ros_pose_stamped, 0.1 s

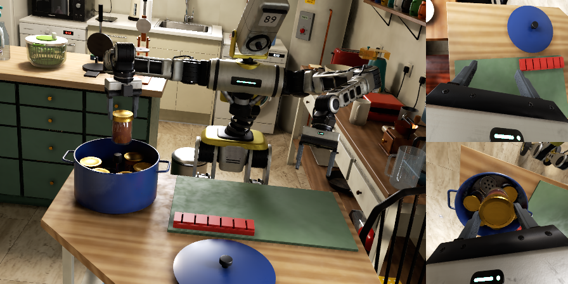R 412 -420 264, -1 1 -100, -50 86 1, 72. L 593 194 227, 55 -15 -82, -27 -96 0, 83. Base. Camera 1859 -167 817, -92 4 -39, -1 99 12
right_pose: {position: {x: 0.4116, y: -0.4203, z: 0.2637}, orientation: {x: 0.260, y: -0.966, z: -0.004, w: 0.002}}
right_gripper: {position: 0.0719}
left_pose: {position: {x: 0.5930, y: 0.1936, z: 0.2271}, orientation: {x: 0.944, y: -0.129, z: 0.299, w: 0.040}}
left_gripper: {position: 0.0827}
base: {forward: 0.0000, left: 0.0000, turn_left: 0.000}

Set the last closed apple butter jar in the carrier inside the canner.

right_pose: {position: {x: 0.4083, y: -0.4518, z: 0.2657}, orientation: {x: 0.260, y: -0.966, z: -0.002, w: 0.003}}
right_gripper: {position: 0.0635}
left_pose: {position: {x: 0.5928, y: 0.1939, z: 0.2271}, orientation: {x: 0.945, y: -0.129, z: 0.299, w: 0.040}}
